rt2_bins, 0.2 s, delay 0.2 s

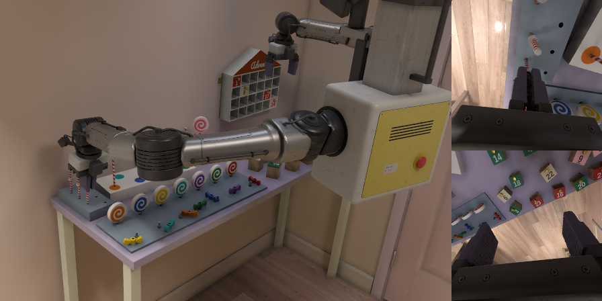R 544 -59 348, 0 0 -100, 0 -100 0, 94. L 415 685 105, 15 5 -99, 30 -95 0, 5. Base. Camera -780 969 764, 78 -48 -41, -50 -86 7

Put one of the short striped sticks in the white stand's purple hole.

0 128 128 128 128 128 128 0 128 127 145 128 128 128 241 128 128 128
